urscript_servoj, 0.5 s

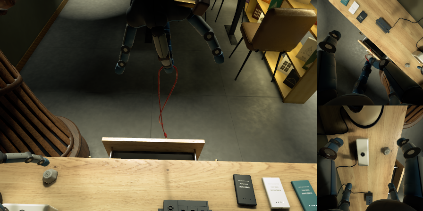R joints 25 87 -84 97 87 -97 -18, 678 -16 1059, 0 0 -100, 0 100 0, 195, tips 0 -110 179, 109 0 179, 0 109 179, -109 0 179. L joints -20 101 70 75 -86 -102 77, 815 445 1302, 24 5 -97, 66 -74 12, 0, tips 0 8 180, 116 0 177, 1 -5 181, -124 0 174. Torso joints 342. Camera 1061 171 1606, -44 44 -78, 69 72 1
servoj([0.4367, 1.5164, -1.4621, 1.6928, 1.5264, -1.6857, -0.3201]) # right
rq_move(0) # right
set_thumb([0.000, -0.110, 0.179]) # right
set_index([0.109, 0.000, 0.179]) # right
set_middle([0.000, 0.109, 0.179]) # right
set_ring([-0.109, 0.000, 0.179]) # right
servoj([-0.3478, 1.7692, 1.2214, 1.3046, -1.4989, -1.7765, 1.3480]) # left
rq_move(255) # left
set_thumb([0.000, 0.008, 0.180]) # left
set_index([0.116, 0.000, 0.177]) # left
set_middle([0.001, -0.005, 0.181]) # left
set_ring([-0.124, 0.000, 0.174]) # left
set_torso([0.342])

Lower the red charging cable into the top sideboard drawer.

servoj([0.4369, 1.5158, -1.4627, 1.6926, 1.5252, -1.6846, -0.3205]) # right
servoj([-0.4440, 1.8191, 1.2336, 1.3958, -1.6172, -1.7816, 1.3689]) # left
set_thumb([0.000, -0.025, 0.157]) # left
set_index([0.116, 0.000, 0.176]) # left
set_middle([0.000, 0.043, 0.144]) # left
set_ring([-0.130, 0.000, 0.170]) # left
